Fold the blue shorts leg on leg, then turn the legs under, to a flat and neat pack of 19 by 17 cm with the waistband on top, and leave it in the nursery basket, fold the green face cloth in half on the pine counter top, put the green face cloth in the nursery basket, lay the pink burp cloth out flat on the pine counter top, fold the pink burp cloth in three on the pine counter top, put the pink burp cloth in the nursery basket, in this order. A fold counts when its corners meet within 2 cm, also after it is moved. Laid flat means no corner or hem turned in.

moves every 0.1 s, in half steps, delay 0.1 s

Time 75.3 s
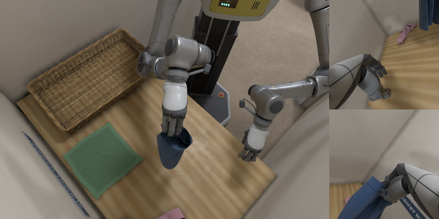C562 R515674324494591459487459410000t517543634i527556636m506557636r489552631e498710411 L591741331500600500527500596042t514478634i524420635m507420635r489419631e679699393

Rt505537481 B507511437
Rt505537481 B508512430
Rt505537481 B508513425
Rt505537481 B508514421
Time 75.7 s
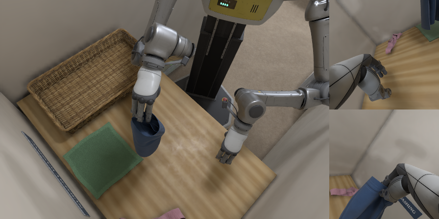C562 R492674335487591461471459414000t517543634i527556636m506557636r489552631e491710424 L568741329500600500544500590042t514478634i524420635m507420635r489419631e665699374

Rt505537481 B508515419
Rt505537481 B509515418
Rt505537481 B509514419
Rt505537481 B509514420
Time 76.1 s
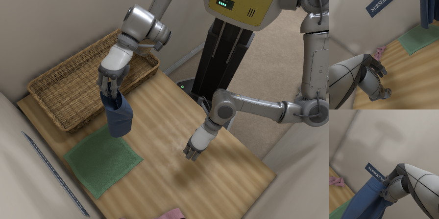C562 R466674357478591465452459423000t517543634i527556636m506557636r489552631e486710443 L539740333500600500564500577042t514478634i524420635m507420635r489419631e643699353

Rt505537481 B508514424
Rt505537481 B508513428
Rt505537481 B507511435
Rt505537481 B506510441
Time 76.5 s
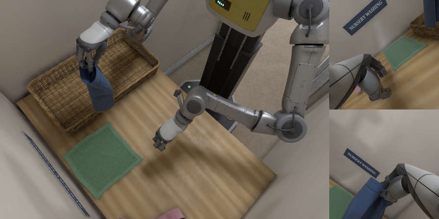C562 R446674382471591471435459436000t517543634i527556636m506557636r489552631e485710462 L511741342500600500579500561042t514478634i524420635m507420635r489419631e618699339

Rt505537481 B505509449
Rt505537481 B504508459
Rt505537481 B503506469
Rt505537481 B502504479
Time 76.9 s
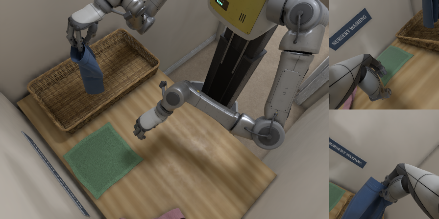C562 R436674402467591476426459446000t517543634i527556636m506557636r489552631e487710475 L495741353500600500588500548042t514478634i524420635m507420635r489419631e600699332

Rt505537481 B501502489
Rt505537481
Rt505537481
Rt505537481
